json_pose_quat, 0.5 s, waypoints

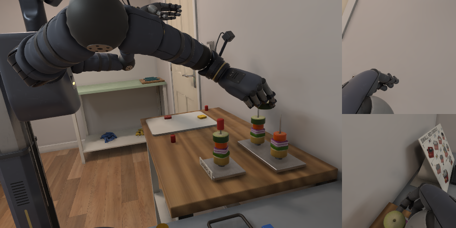R 630 -435 168, 65 7 -76, 13 -99 2, 22, tips 15 20 124, 15 69 125, 7 45 63, -10 42 56, -22 42 51. L 551 17 476, 67 -67 -31, -74 -57 -36, 96, tips 15 12 123, 21 -106 124, 4 -106 125, -13 -107 122, -28 -104 102. Camera 207 -906 324, 30 91 -28, 94 -33 -9
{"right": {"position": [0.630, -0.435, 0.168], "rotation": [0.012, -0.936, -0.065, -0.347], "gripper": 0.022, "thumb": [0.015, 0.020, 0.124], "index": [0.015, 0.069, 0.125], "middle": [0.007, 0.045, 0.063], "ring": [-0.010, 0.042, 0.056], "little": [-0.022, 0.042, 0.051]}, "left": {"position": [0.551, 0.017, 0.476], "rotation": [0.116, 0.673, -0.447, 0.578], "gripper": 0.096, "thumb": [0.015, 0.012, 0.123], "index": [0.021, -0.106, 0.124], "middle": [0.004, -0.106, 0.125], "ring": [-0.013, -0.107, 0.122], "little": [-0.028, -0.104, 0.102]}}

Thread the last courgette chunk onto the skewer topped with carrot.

{"right": {"position": [0.644, -0.477, 0.167], "rotation": [0.003, -0.936, -0.045, -0.350], "gripper": 0.007, "thumb": [0.016, 0.033, 0.122], "index": [0.016, 0.058, 0.123], "ring": [-0.011, 0.042, 0.057], "little": [-0.021, 0.041, 0.052]}, "left": {"position": [0.552, 0.017, 0.476]}}
